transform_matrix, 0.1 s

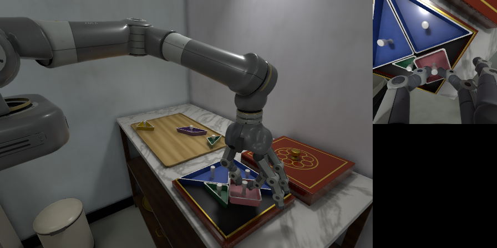R 483 -321 894, 0 -3 -100, 15 -99 3, 10, tips 0 -19 176, 30 95 177, 0 15 178, -30 94 176. Camera 86 -511 1241, 64 67 -38, 70 -71 -5
matrix: 0.988 0.154 -0.001 0.483 0.154 -0.988 -0.029 -0.321 -0.006 0.028 -1.000 0.894; gripper: 0.010; thumb: 0.000 -0.019 0.176; index: 0.030 0.095 0.177; middle: 0.000 0.015 0.178; ring: -0.030 0.094 0.176

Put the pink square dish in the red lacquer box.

matrix: 0.989 0.145 0.006 0.484 0.145 -0.989 -0.033 -0.321 0.001 0.033 -0.999 0.890; gripper: 0.000; thumb: 0.000 -0.010 0.172; index: 0.030 0.094 0.177; middle: 0.000 0.000 0.172
